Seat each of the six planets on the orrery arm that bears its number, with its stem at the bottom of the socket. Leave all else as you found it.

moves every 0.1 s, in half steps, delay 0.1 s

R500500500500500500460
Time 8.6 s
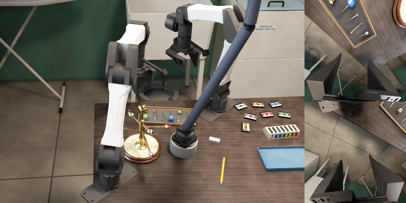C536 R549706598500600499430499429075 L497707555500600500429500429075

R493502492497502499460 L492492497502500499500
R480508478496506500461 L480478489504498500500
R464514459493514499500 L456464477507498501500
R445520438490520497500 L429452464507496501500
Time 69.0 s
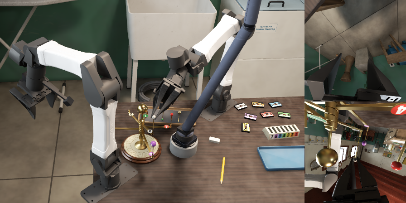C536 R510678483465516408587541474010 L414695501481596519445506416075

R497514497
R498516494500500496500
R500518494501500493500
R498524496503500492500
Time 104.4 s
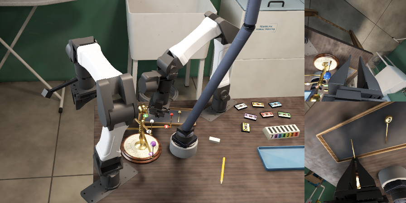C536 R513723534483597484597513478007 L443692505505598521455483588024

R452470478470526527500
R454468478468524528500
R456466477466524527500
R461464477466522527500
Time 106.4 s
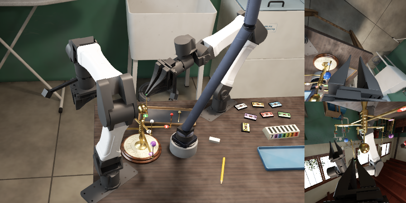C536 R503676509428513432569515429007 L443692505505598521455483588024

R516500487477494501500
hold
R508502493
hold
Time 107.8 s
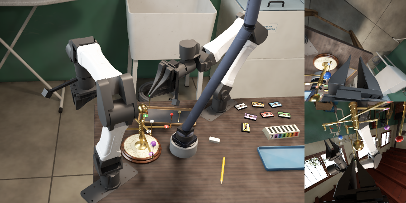C536 R505675507429499430570504429007 L443692505505598521455483588024

R496512506
hold
R497508503
hold
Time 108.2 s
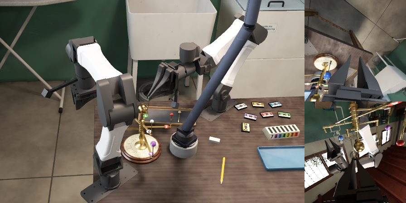C536 R505676507428496430570503428007 L443692505505598521455483588024

R499508503497500499500
hold
hold
hold
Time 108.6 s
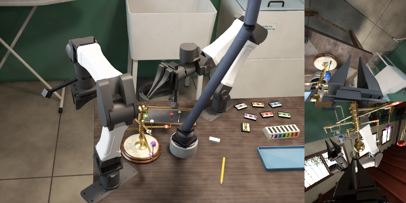C536 R505676507428495430570502428007 L443692505505598521455483588024

R496506502500502500500
R493504503503504501500
hold
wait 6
R497504499502500499496
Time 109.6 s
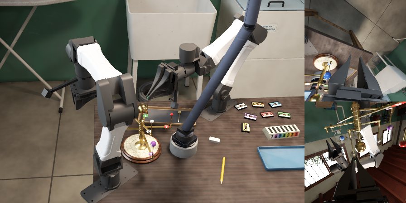C536 R504677508428495431569503427007 L443692505505598521455483588024

R497506497501500497497
R497510497
R497512497501500497500
R495514498503500497500
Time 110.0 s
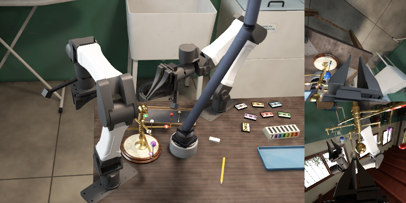C536 R504678507428496431569503428006 L443692505505598521455483588024

R495516498503500497500
R496524495504500494500
R498530494505500491500
R498532496504498490500
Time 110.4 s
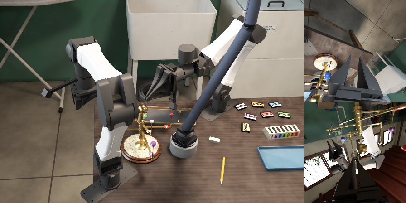C536 R503678507427496432568503427006 L443692505505598521455483588024

hold
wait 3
R501512497500500494500
R497506499496502495500
R496506502
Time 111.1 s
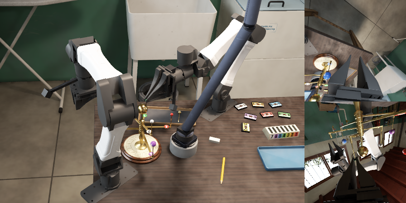C536 R503680507427498432568503427006 L443692505505598521455483588024

hold
R501504497499500498500
R501506497
R499514498500500496500
R500520500501500493500
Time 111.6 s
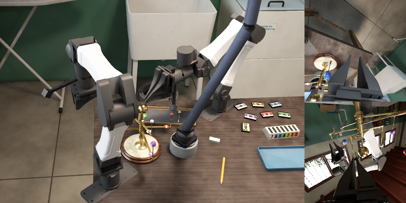C536 R502680507426499433567501426006 L443692505505598521455483588024

R500520500
hold
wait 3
R502514499500500496514
R502510499501500497500
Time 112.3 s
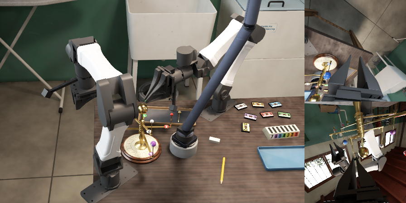C536 R502681507426499433567501426006 L443692505505598521455483588024

hold
hold
hold
hold
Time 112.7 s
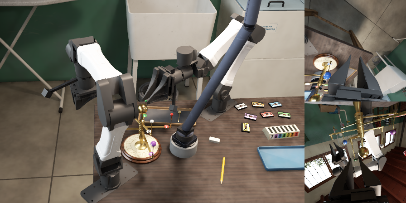C536 R502681507426499433567501426020 L443692505505598521455483588024

R507492512496504495500
R517478526493510492500
R527474539489516483500
R528482549485520474500
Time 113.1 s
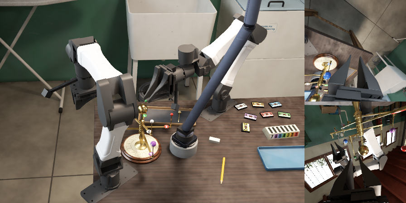C536 R504679510424500435565498424020 L443692505505598521455483588024

R526494548483522468500
R517502547482524466509
R509506544480528467500
R506510541479528465500
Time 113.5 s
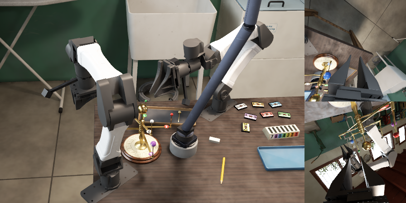C536 R508680517418510444553479418029 L443692505505598521455483588024

R505512539480528467500
R505514539480528467500
R504516537481528469500
R504516537481530469500
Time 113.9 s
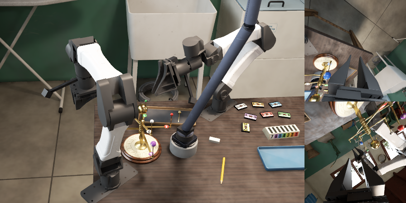C536 R509683522413520454536463415029 L443692505505598521455483588024

R505518535483530468500
R505520535483530468500
R507524534481530469500
R507528534480530467500
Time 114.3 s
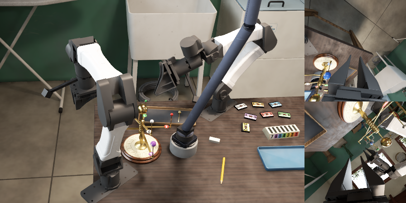C536 R511689528412535467511448415029 L443692505505598521455483588024

R509526533482530466500
R511524532482530466500
R516524530482528466500
R518528529482528466500
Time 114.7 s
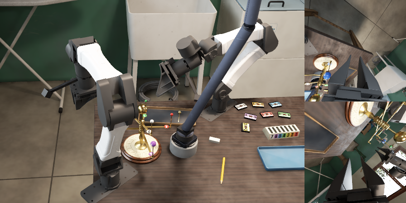C536 R513694533416549476487439422029 L443692505505598521455483588024

R520528528482528466500
R522528528482528466500
R523526525482528466500
R523524525482528466500
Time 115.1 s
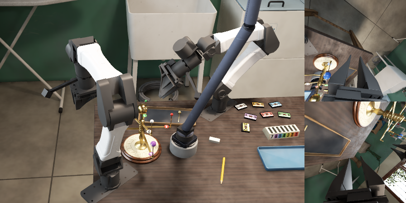C536 R517700538424563483463437432029 L443692505505598521455483588024

R522526523482530466500
R522526523482530466500
R524526521482530466500
R524524521482530466500
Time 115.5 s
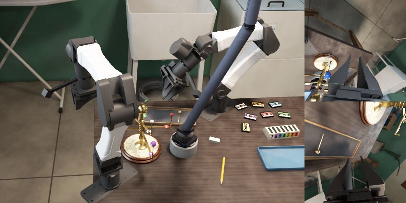C536 R521706542436576488440441446029 L443692505505598521455483588024

R523524519482530466500
R525524518483530468500
R526524517483530468500
R526522517485530467500
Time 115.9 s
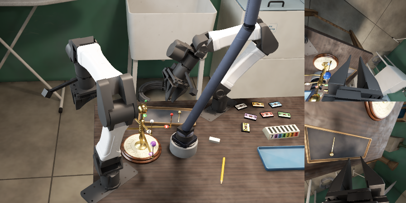C536 R525710545448585490424449461029 L443692505505598521455483588024

R526522515484532466500
R525522514484532466500
R526524511482532466500
R527526508484532466500
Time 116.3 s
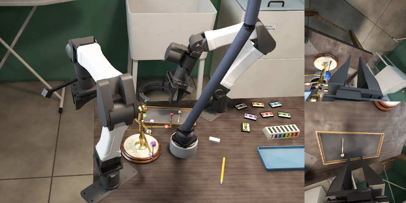C536 R530716548466594489408465482029 L443692505505598521455483588024

R529530508484532466500
R531534507483532464500
R528534506484532466500
R525532503485528467500
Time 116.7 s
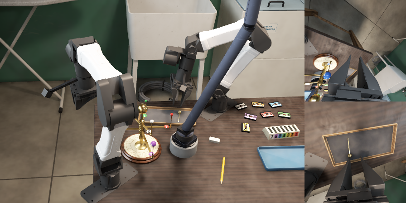C536 R534720550482597485402482501029 L443692505505598521455483588024

R520526501487524473500
R515520500489518479500
R511514500494512485500
hold
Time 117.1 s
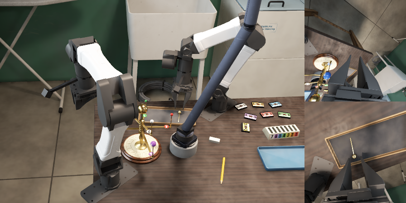C536 R536724550493598481401495514029 L443692505505598521455483588024

hold
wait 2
R506512498497500497500
R506522498497496499500
R505530496
